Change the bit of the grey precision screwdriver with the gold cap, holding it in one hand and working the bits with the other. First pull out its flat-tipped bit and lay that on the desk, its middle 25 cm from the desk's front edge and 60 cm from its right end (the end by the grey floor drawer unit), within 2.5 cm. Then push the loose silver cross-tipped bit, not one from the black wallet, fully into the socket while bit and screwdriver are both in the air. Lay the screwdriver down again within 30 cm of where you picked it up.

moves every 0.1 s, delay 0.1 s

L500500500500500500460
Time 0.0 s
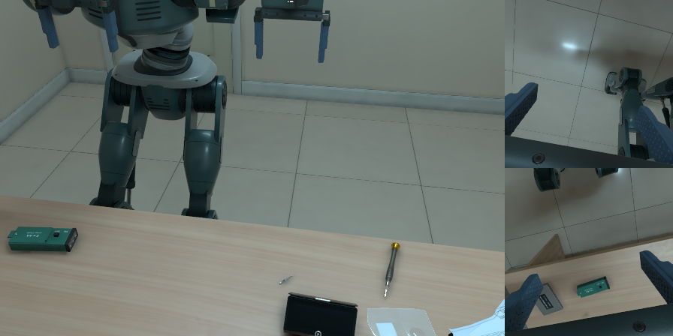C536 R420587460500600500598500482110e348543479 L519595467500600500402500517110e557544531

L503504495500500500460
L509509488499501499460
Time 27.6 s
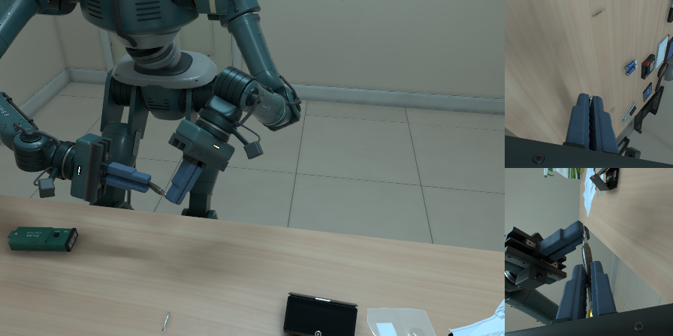C536 R453631411596519478476594476007e352605477 L466630401450571450451429449003e516634486

hold
hold
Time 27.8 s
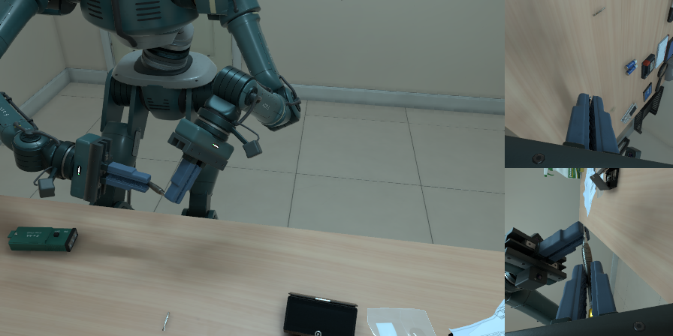C536 R453631411596519478476594476007e352605478 L465630401450571450451429449003e516634486

L499500501500501500519
L498500501
L493500506
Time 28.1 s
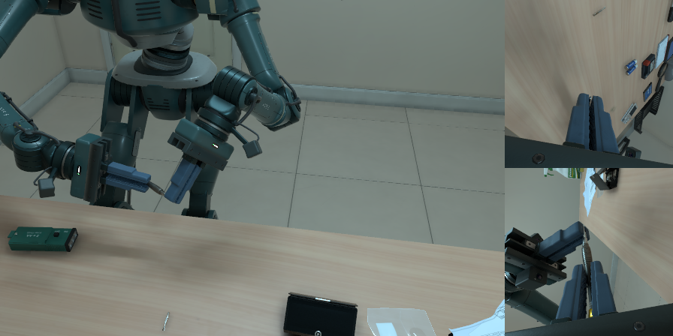C536 R453631411596519478476594476007e352605478 L465630401450571450451429449003e516634486

L488501510
L485501513
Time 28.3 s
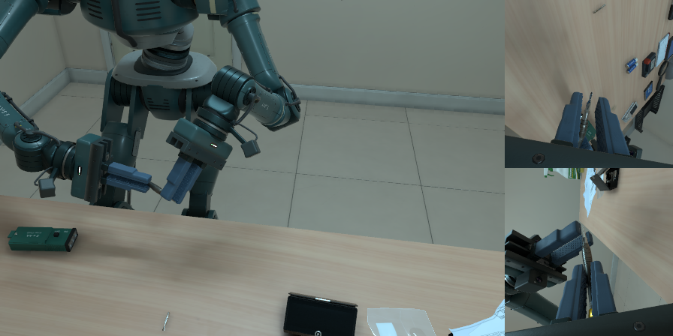C536 R453631410596519478476594476007e352605477 L464630402450571450451429449021e516634487

L485501512
L490501508
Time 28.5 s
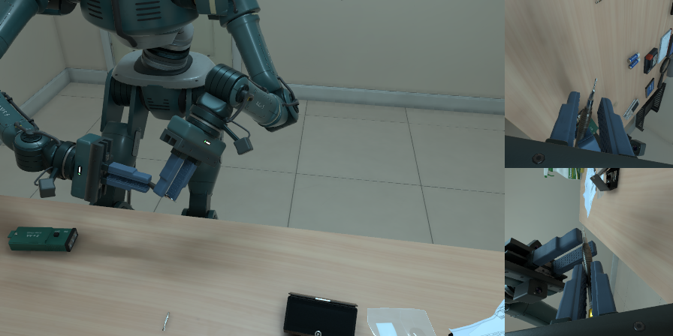C536 R453631410596519478476594476007e352605477 L461630405450571450451429449022e515635488

hold
hold
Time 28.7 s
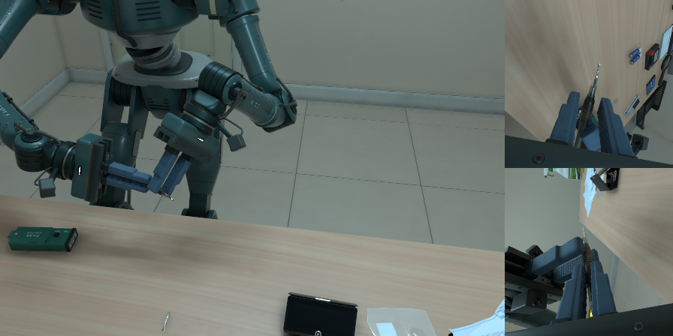C536 R453631410596519478476594476007e352605477 L459630407450570450451429449022e514636488

hold
L500500500500500500478
hold
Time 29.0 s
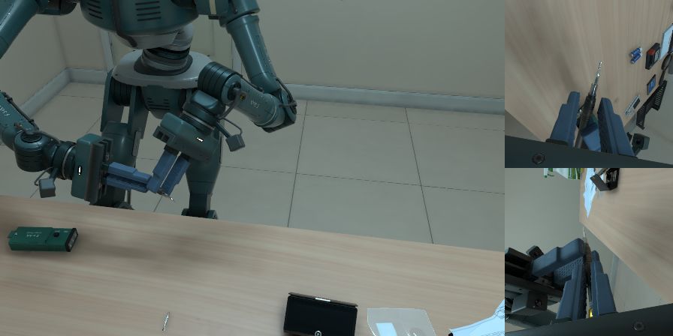C536 R453631410596519478476594476007e352605477 L458630407450570450451429449022e514636489

hold
hold
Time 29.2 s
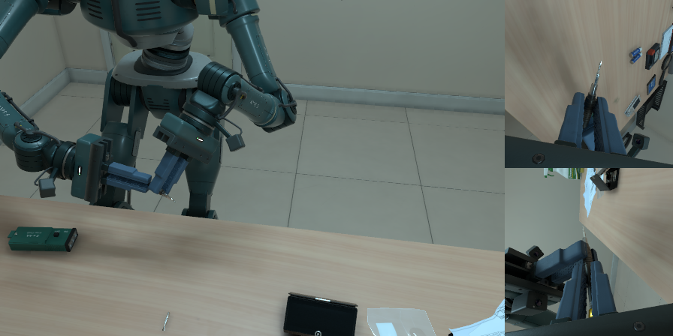C536 R453631411596519478476594476007e352605477 L458630407450570450451429449011e514636489

hold
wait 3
R500500500500500500523
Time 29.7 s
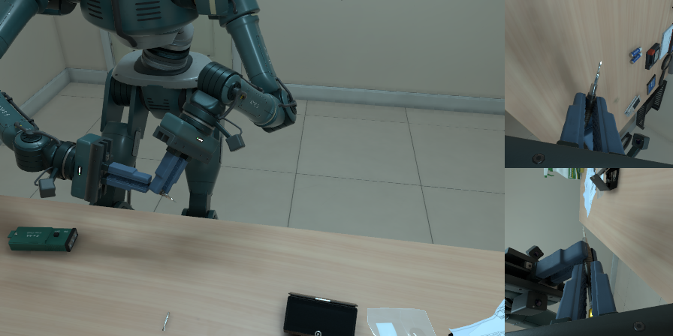C536 R453631410596519478476594476007e352605477 L458630407450570450451429449010e514636489

hold
hold
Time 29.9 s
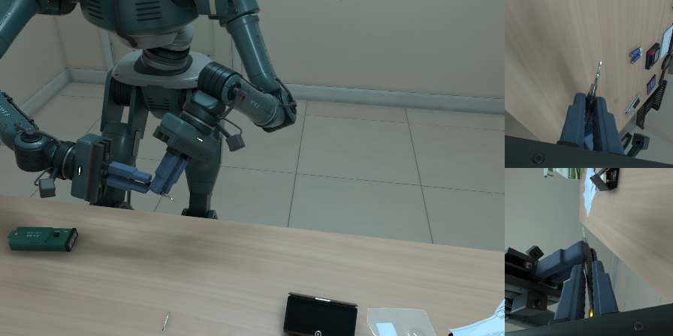C536 R453631410596519478476594476014e352605477 L458630407450570450451429449010e514636489

hold
hold
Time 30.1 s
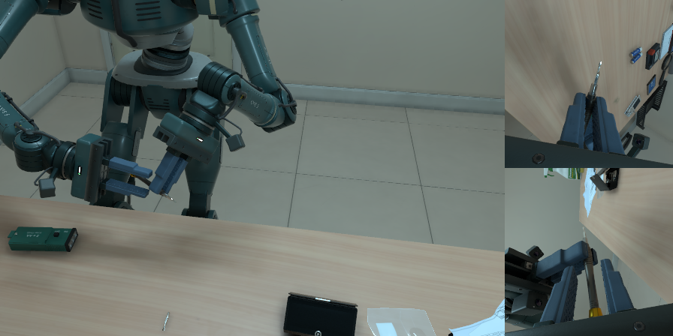C536 R453631410596519478476594476030e352605477 L458630407450570450451429449010e514636489

hold
R498499498
R494497494
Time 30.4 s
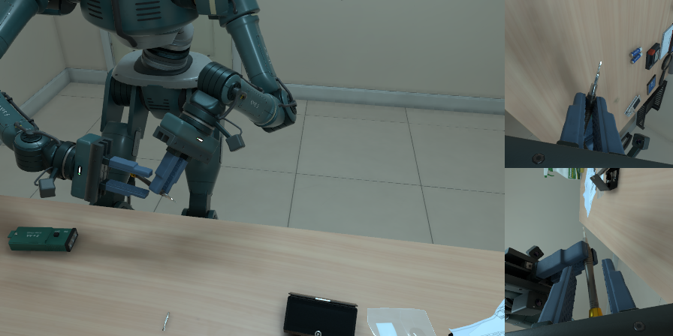C536 R453631410596519478476594476030e352605477 L458630407450570450451429449010e514636489

R486491488 L504501499501500499500
R476483482 L512504497504500497500
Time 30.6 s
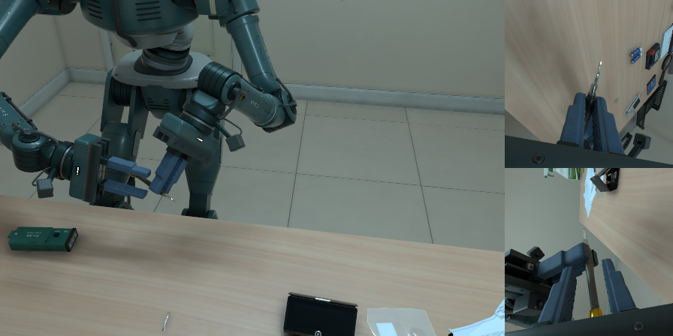C536 R452630409596519478476594476030e352604477 L458630407450570450451429449010e514636489

R471475482 L523508494507499494500
R470469489 L534512490510499491500
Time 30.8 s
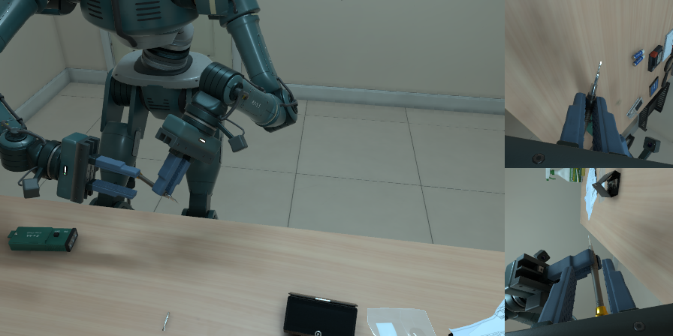C536 R447627406596519478476594476030e351602477 L461631406451573452450432447010e515635488

R472467496 L543515489513499489500
R477470500 L545515489514498489500
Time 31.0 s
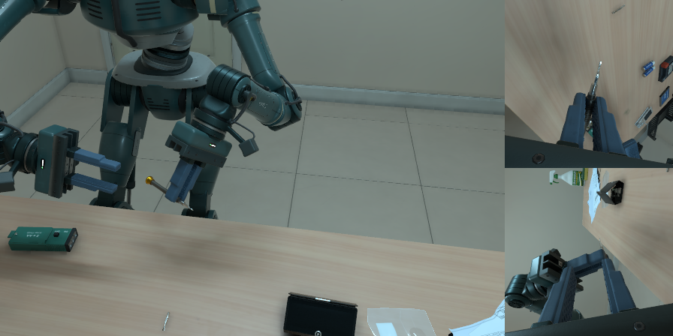C536 R440620403596519478476594476030e347598477 L468634404457579457446439442010e517632485

R482476502 L546515489514498489500
R487482502 L546514489514498488500
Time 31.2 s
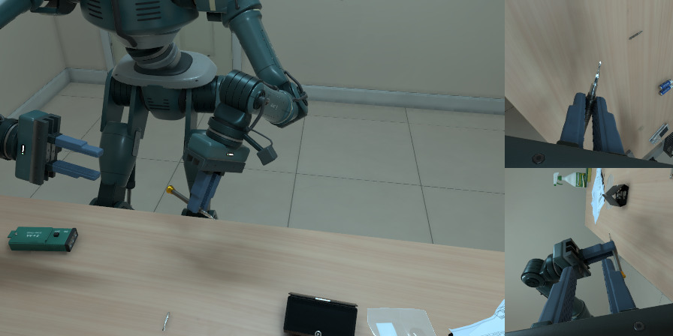C536 R435613403596519478476594476030e342594477 L478637402464587465442450436010e520628482

R492489501 L546514489514498488500
R497495500 L545514489513498488500
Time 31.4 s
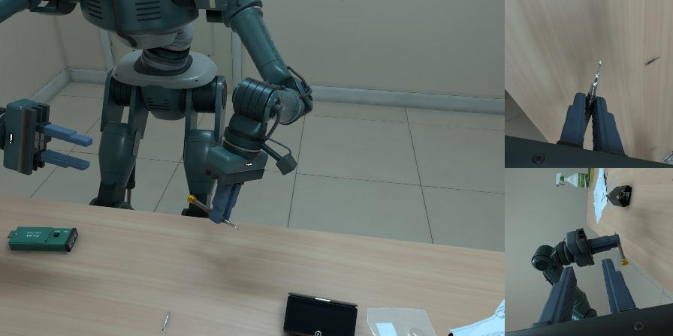C536 R432609404596519478476594476030e339591478 L488641399472593475439463430010e522623478

R499499500 L545515489513499488500
L544516490513499488500
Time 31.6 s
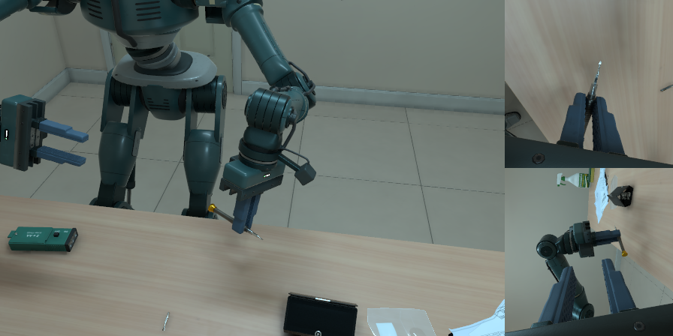C536 R431608404596519478476594476030e338591478 L497644396481597484437475426010e522618474

L538519492511498490500
L527524494508499493500
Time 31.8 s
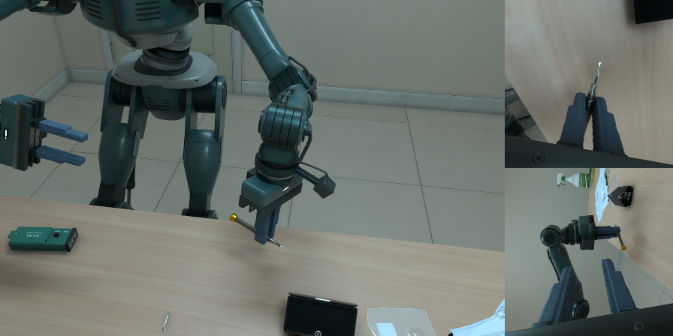C536 R431608404596519478476594476030e338591478 L507647394490599494436489424010e521613469

L515525496504500495500
L506521498501500497500
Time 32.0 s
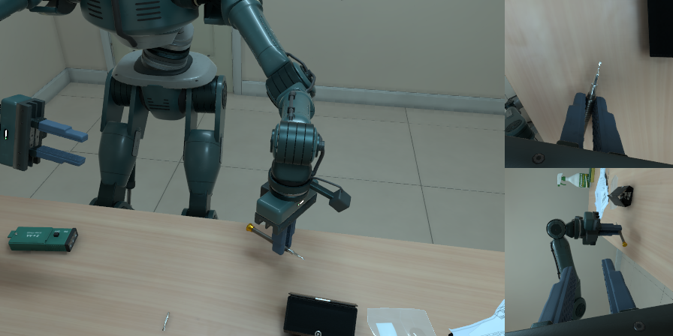C536 R431608404596519478476594476030e338591478 L513652392495600501436497423010e520610466

L501514500
hold
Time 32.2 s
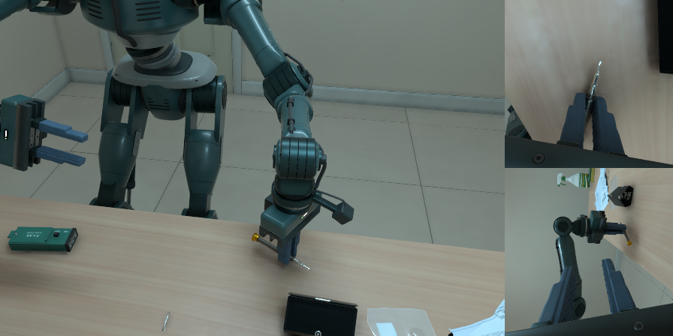C536 R431608404596519478476594476030e338591478 L515657392498600502436500423010e518610466

hold
hold
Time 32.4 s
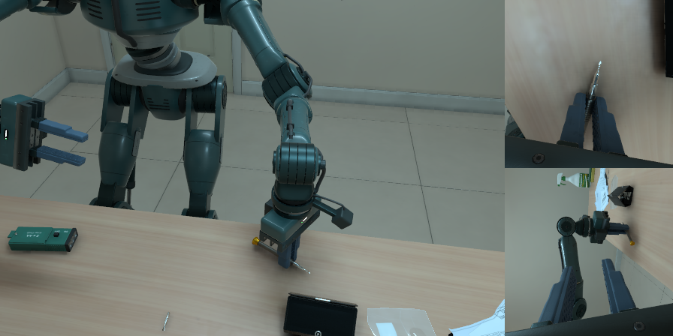C536 R431608404596519478476594476030e338591478 L515659392498600502436500423010e518611466

hold
L500502500
L500504500
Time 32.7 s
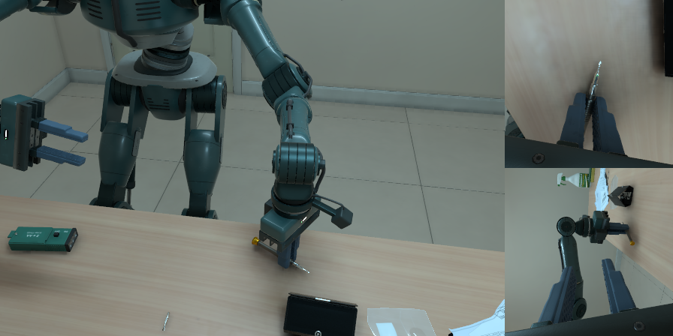C536 R431608404596519478476594476030e338591478 L515659392498600502436500423010e518611466

L500505500
L500505500
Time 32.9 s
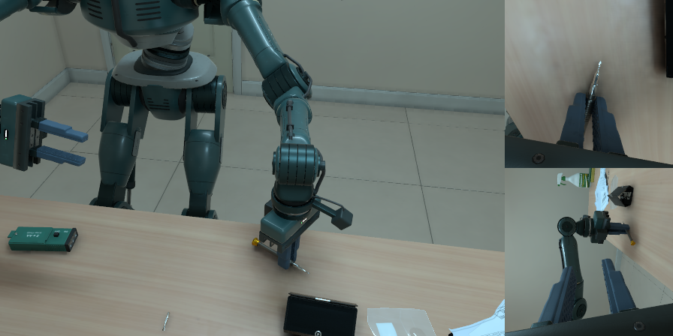C536 R431608404596519478476594476030e338591478 L515659392498600501436500423010e518611466

L500506500
L500506500
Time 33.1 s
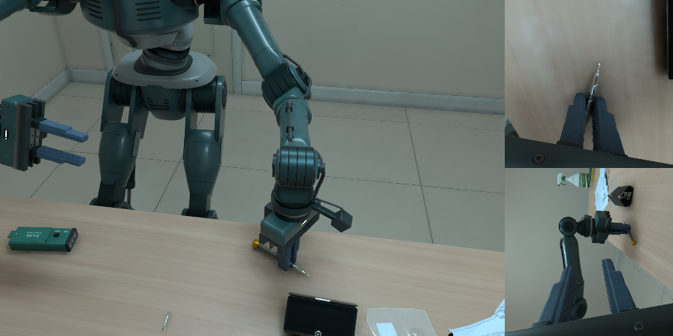C536 R431608404596519478476594476030e338591478 L515660392498600501436500423010e518611466

L500500500
hold
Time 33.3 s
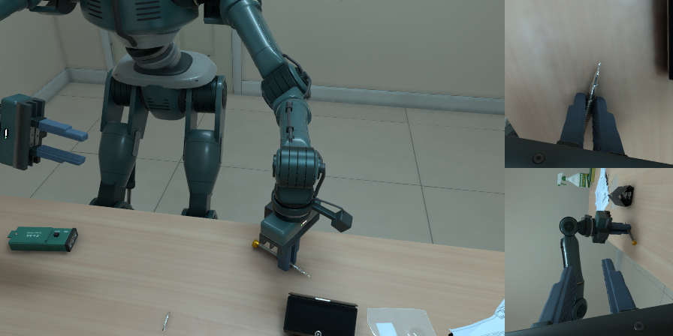C536 R431607404596519478476594476030e338591478 L515660392497600501436499423010e518611466

hold
hold
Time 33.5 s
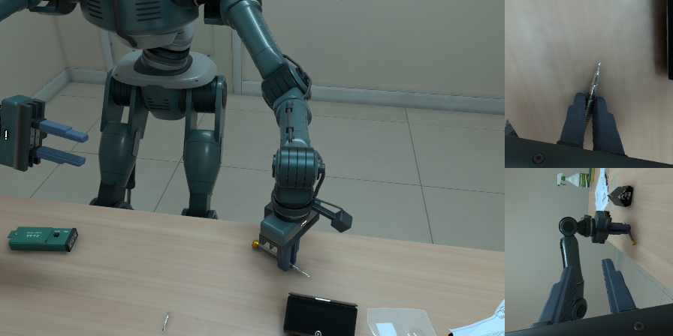C536 R431608404596519478476594476030e338591478 L515660392498600501436500423010e518611466

hold
hold
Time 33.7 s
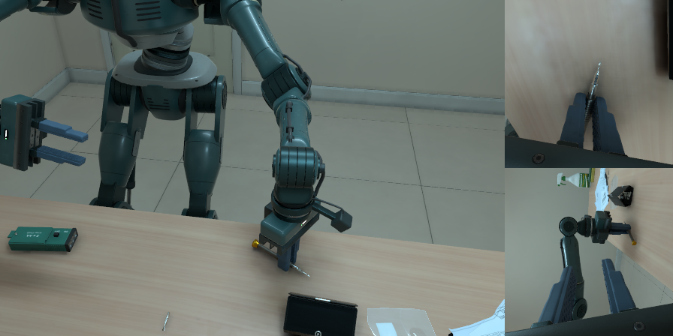C536 R431608404596519478476594476030e338591478 L515660392498600501436500423010e518611466

L500500500500500500540
hold
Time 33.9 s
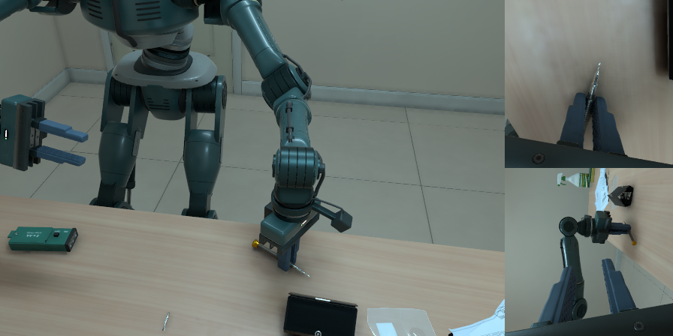C536 R431608404596519478476594476030e338591478 L515660392498600502436500423010e518611466

hold
hold
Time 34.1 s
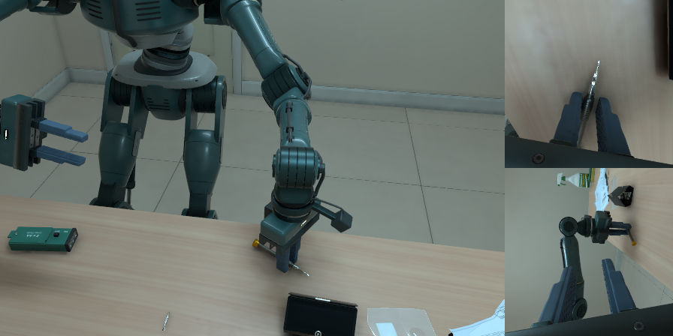C536 R431608404596519478476594476030e338591478 L515660392498600502436500423022e518611466

hold
hold
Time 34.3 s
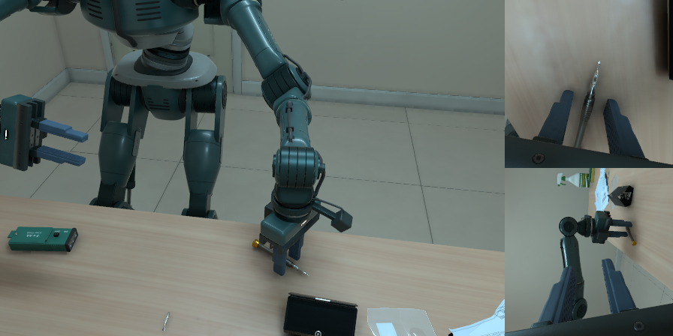C536 R431608404596519478476594476030e338591478 L515660392498600501436500423040e518611466

hold
hold
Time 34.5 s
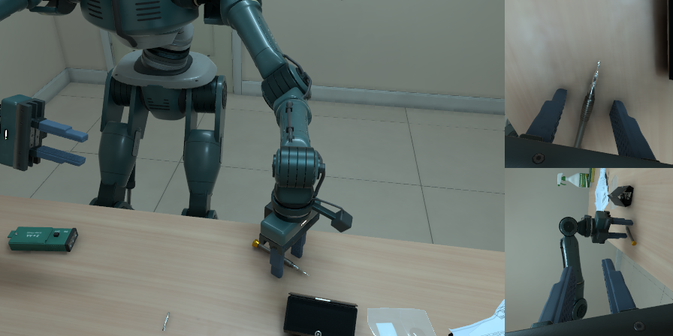C536 R431608404596519478476594476030e338591478 L515660392498600501436500423050e518611466

L500497500
L500491500
L499480501
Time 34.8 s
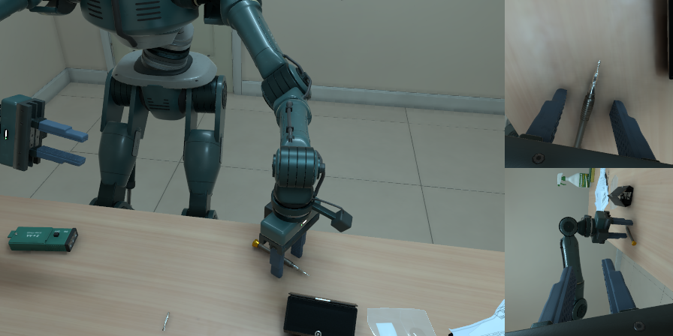C536 R431608404596519478476594476030e338591478 L515660392498600502436500423050e518611466

L498468504
L498462509
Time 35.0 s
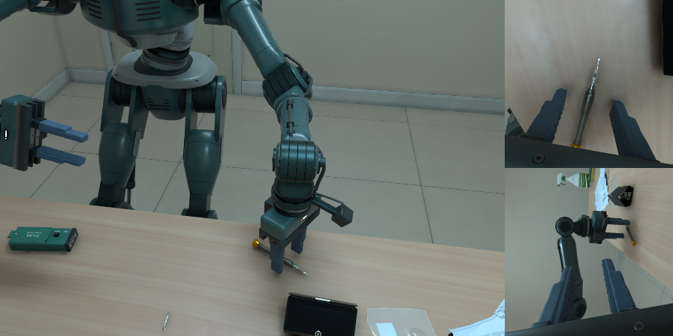C536 R431608404596519478476594476030e338591478 L515656392498600501436500423050e519610466

L497463515
L496467519e518494508
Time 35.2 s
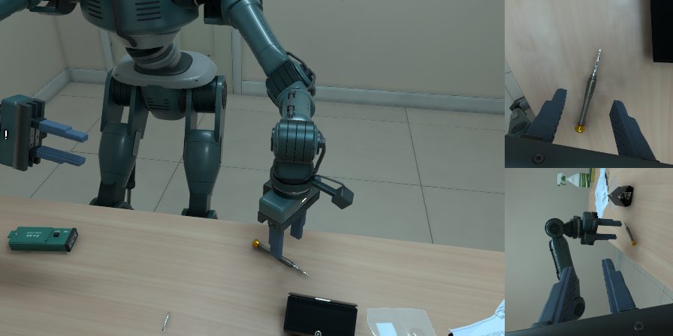C536 R431608404596519478476594476030e338591478 L514648394498600501436499423050e521609467

L496472519e522490509
L496479516e520489508
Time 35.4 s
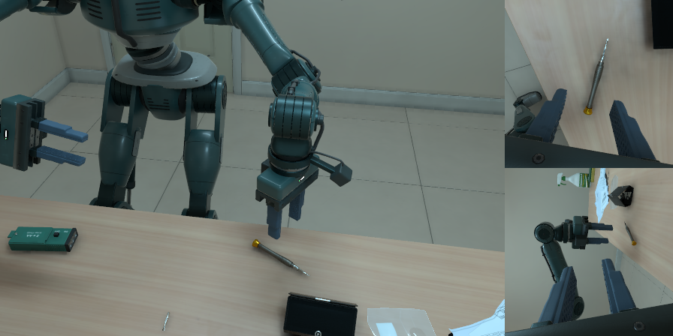C536 R431608404596519478476594476030e338591478 L514640398498600501436499423050e525609468

L497485512e515490506
L498491508e510492504
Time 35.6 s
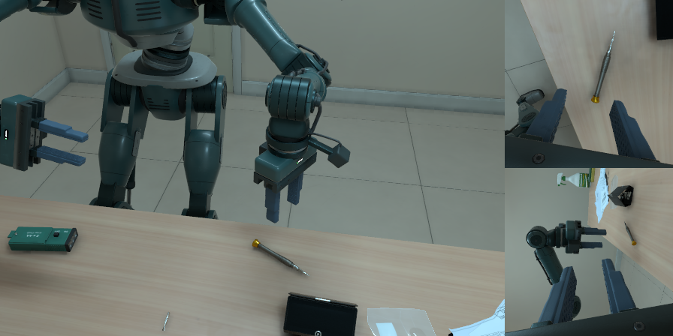C536 R431608404596519478476594476030e338591478 L513635402498600501436500423050e529606470

L499496504
hold
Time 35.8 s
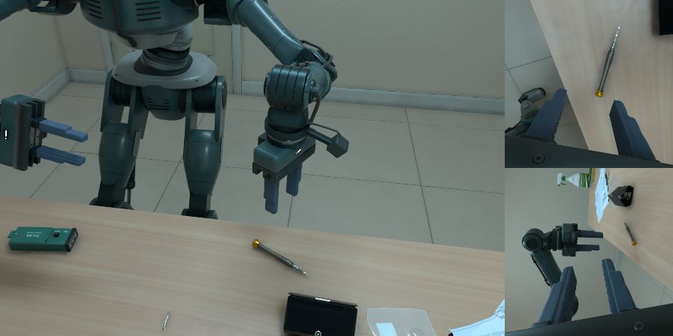C536 R431608404596519478476594476030e338591478 L512633404498600501436500423050e531604471

hold
hold
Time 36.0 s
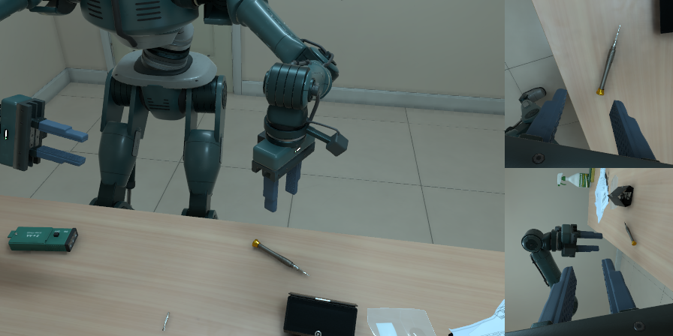C536 R431608404596519478476594476030e338591478 L512633404498600502436500423050e532604471

hold
hold
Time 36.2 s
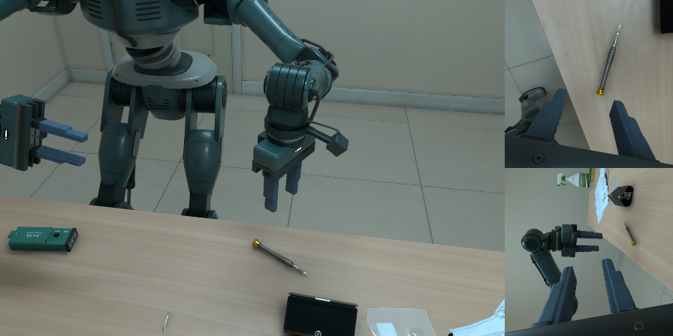C536 R431608404596519478476594476030e338591478 L512633404498600502436500423050e532604471

hold
hold
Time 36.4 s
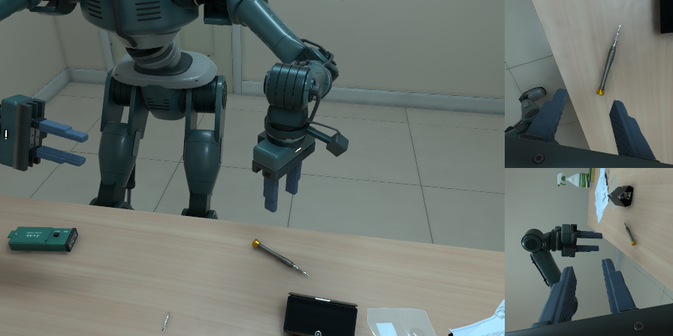C536 R431608404596519478476594476030e338591478 L512633404498600502436500423050e532604471

hold
hold
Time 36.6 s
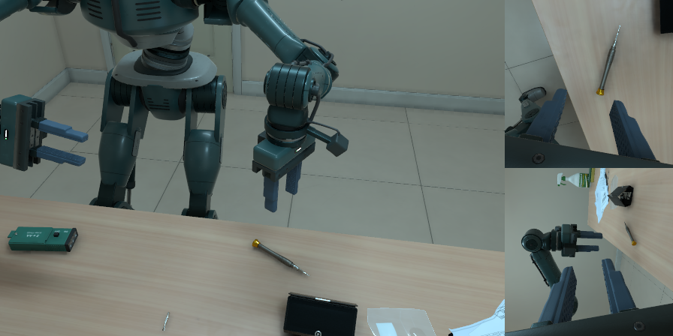C536 R431608404596519478476594476030e338591478 L512633404498600502436500423050e532604471

done
